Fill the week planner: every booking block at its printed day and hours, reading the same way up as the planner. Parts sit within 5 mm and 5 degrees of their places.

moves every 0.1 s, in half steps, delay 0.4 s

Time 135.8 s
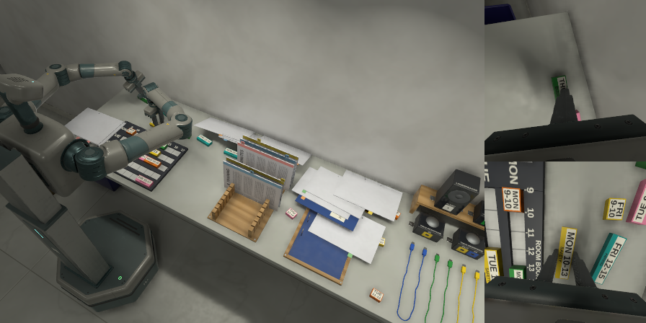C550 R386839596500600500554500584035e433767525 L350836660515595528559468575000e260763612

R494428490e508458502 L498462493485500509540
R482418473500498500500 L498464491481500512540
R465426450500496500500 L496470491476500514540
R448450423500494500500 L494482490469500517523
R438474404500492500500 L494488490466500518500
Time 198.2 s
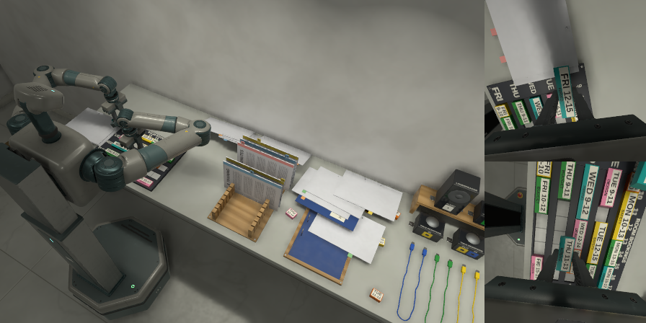C550 R368823526501600500547500588035e451765517 L332823582501600500553499585035e249757599

R474532506 L445498465
R490528499 L469498477
R499522498 L485498488
R500516498
hold
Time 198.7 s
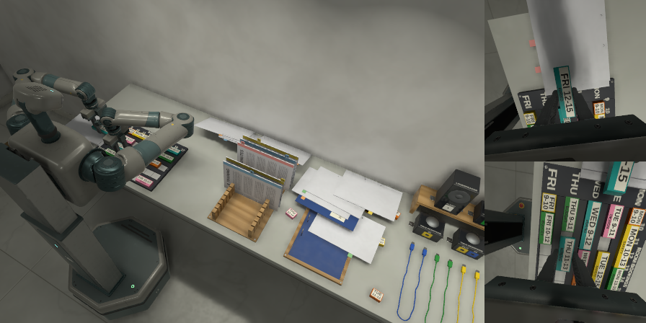C550 R352827530501600500547500588035e436768528 L313823571501600500548499588035e232757593

hold
hold
hold
hold
hold
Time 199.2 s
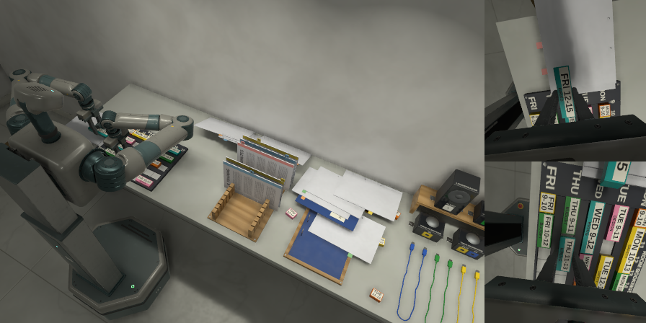C550 R351831530500600500547500588035e435772528 L310823570500600500548500588035e228757591

hold
R501498496500502500500 L502498499
R503498497
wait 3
R499502498
R499508498500498500500
R499514498
R499520496
